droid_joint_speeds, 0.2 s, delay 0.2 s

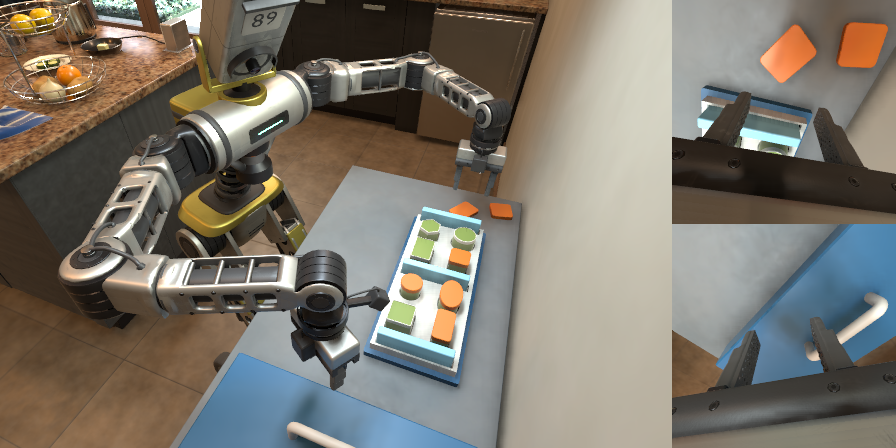R joints 97 53 -91 89 -86 94 -36, 487 -294 165, 0 0 -100, 95 -31 0, 55. L joints 85 61 -84 91 88 -92 -42, 470 344 118, 0 0 -100, 96 29 0, 68. Torso joints 355. Base. Camera 698 -541 767, -44 59 -68, 80 60 0

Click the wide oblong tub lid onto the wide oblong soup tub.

[0.00, 0.00, 0.00, 0.00, 0.00, 0.00, 0.00, 0.50, -0.23, 0.12, -0.05, -0.02, -0.09, 0.26, -1.18, 0.38, 0.000, 0.000, 0.000, 0.00]
